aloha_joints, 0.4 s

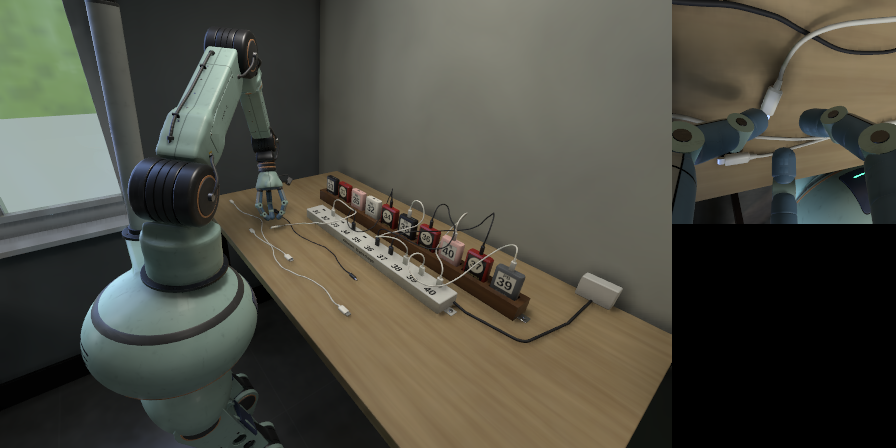R joints -48 44 99 -15 58 167, 309 294 50, -12 -39 -91, -28 -87 41, 25, tips 0 -21 147, 18 11 147, -17 10 146. Torso joints 314. Base. Camera -100 -619 556, 53 71 -48, 81 -58 3
[-0.841, 0.761, 1.722, -0.268, 1.016, 2.923, 0.18, 0.000, -0.021, 0.147, 0.018, 0.011, 0.147, -0.017, 0.010, 0.146, 0.314, 0.000, 0.000, 0.000]

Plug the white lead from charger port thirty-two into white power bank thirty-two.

[-0.790, 0.719, 1.770, -0.200, 0.923, 2.617, 0.09, 0.000, -0.015, 0.146, 0.011, 0.007, 0.145, -0.012, 0.007, 0.145, 0.314, 0.000, 0.000, 0.000]
